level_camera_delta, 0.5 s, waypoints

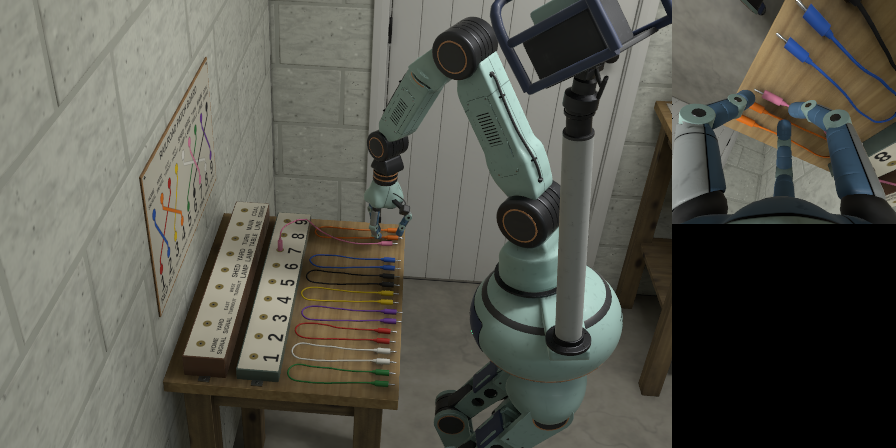R 132 1190 1670, -1 100 -1, -100 -1 -1, 34, tips 0 -45 147, 13 7 146, -13 8 147. Base. Camera 1239, 1 57 82, 100 -2 0

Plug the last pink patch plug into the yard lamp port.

R499532503500500500501t500500500i500500500m501500500
